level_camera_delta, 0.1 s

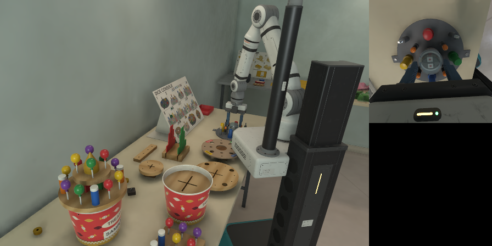R 308 576 1388, 0 100 0, 92 0 -39, 60. Base. Camera 642, 1 39 92, 100 -4 0

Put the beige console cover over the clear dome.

R505478510500500500501 B500500500
